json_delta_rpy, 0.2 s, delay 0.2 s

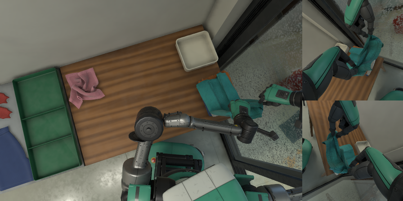R 463 -298 274, -6 -2 -100, 42 91 -4, 0, tips 15 37 125, 17 52 126, 6 45 62, -10 43 56, -22 41 51. L 405 -183 274, -5 -2 -100, -97 23 5, 0, tips 15 -35 124, 17 -49 125, 7 -45 63, -11 -43 56, -22 -42 51. Base. Camera 280 180 1164, 16 1 -99, 9 -100 0

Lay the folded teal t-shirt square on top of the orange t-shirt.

{"right": {"position": {"x": -1.2, "y": -0.6, "z": -3.6}}, "left": {"position": {"x": -1.2, "y": 0.5, "z": -3.5}, "rotation": {"roll": 0.0, "pitch": 0.3, "yaw": 0.0}}}
